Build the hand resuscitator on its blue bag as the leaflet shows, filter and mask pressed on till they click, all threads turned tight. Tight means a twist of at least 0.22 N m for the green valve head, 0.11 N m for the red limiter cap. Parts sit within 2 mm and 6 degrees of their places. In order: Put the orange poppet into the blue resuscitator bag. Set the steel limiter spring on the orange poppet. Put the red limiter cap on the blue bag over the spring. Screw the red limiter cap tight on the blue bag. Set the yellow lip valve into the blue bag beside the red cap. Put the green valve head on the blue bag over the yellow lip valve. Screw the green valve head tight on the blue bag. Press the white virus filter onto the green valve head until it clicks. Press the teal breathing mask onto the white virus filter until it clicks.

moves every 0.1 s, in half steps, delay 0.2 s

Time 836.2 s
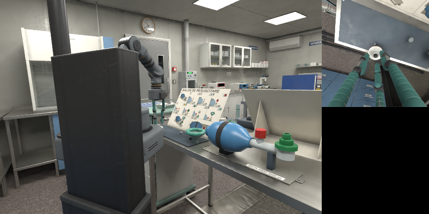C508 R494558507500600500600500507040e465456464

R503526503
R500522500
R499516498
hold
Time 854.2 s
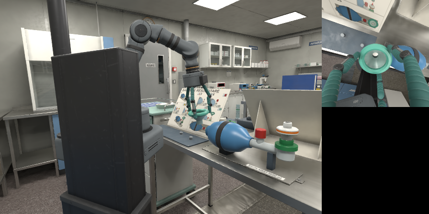C508 R547534453520598503598480506098e475444442

R557460422494502477500
R561466414489502486500
R564474411488502495500
R563480412487504497500
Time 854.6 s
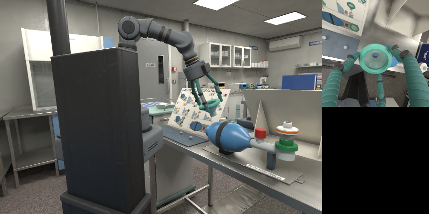C508 R560523436541591499591460507098e472443440

R561484411489504499500e561514483
R561486411490502500500
R561488411491502505500
R563490412493502511500
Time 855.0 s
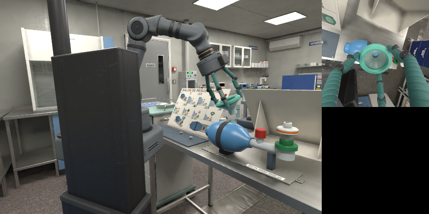C508 R573520416540591491591460508098e486446437

R558494419499502521500
R550492423506500529500
R545492429509500534500
R546492434512500534500
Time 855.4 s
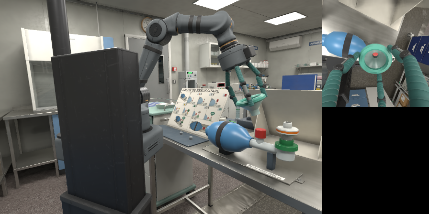C508 R585517399526596489597475508098e512451429

R548494435514500530500
R545496435512500524500
R532506448509500514500
R522514467505500506500
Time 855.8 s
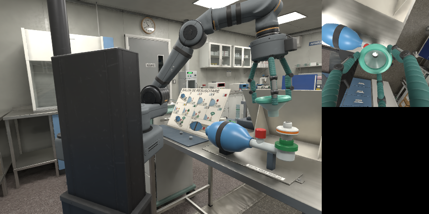C508 R595516384503600498600497507098e542459411

R510508490
R504502499
hold
hold
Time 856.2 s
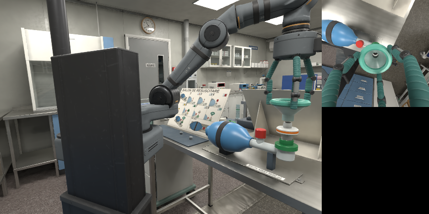C508 R598518380500600500600500507098e547461405

hold
R498502501
R498504501
R500508500
R500510500
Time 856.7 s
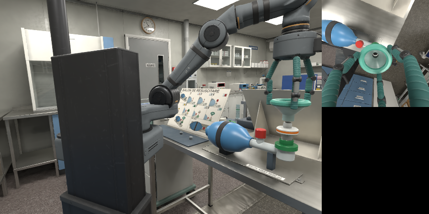C508 R598518380500600500600500507098e547461405

R500510500
R500508500
R499510498
R500510500
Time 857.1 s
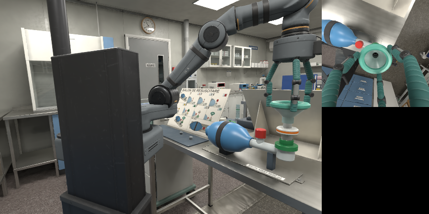C508 R598520380500600500600500507098e547462406

R501510502
R500510500
R500510500
R500508500
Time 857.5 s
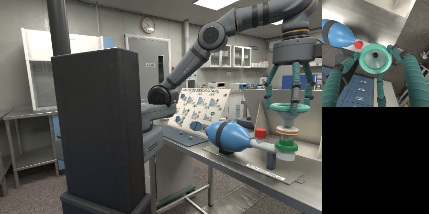C508 R598523380500600500600500507098e547462406

R500508500
R500512500
R500514500
R500516500
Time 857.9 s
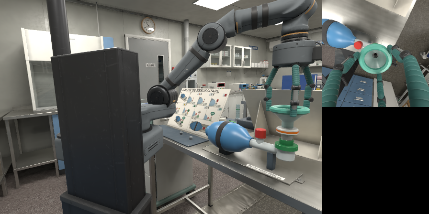C508 R598523380500600500600500507098e547463407

R500518500
R500520500
R502522499
R502522499
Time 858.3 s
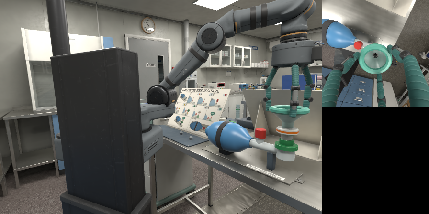C508 R597524380501600500600499507098e546463407

R500524500
R500526500
R500528500
R500530500
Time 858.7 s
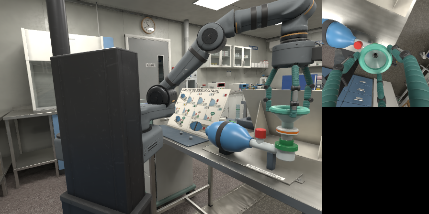C508 R597524380501600500600499507098e546463407

R500532500
R500534500
R503502500501500502500
hold
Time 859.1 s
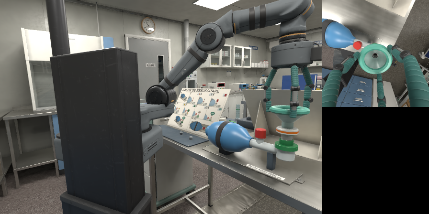C508 R597524380502600499600498506099e546463407

hold
hold
hold
hold
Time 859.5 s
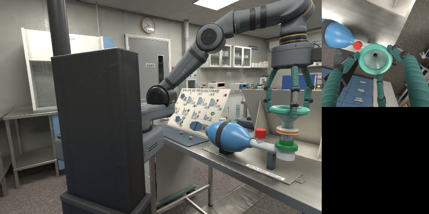C508 R598524380501600499600499506098e546463407

R500498500501500502500
hold
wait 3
R500500500500500500500
hold
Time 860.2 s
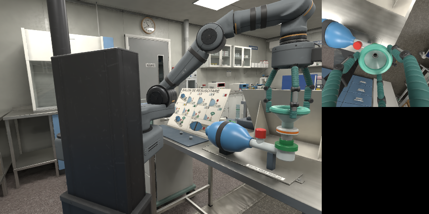C508 R598524380501600499600499506098e546463407

hold
hold
R500500500500500500518
hold
hold
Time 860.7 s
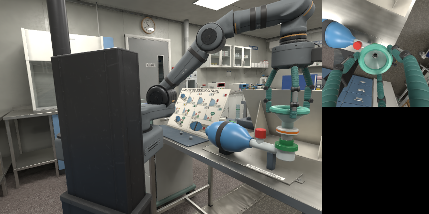C508 R598524380501600499600499506098e546463407

hold
hold
hold
hold
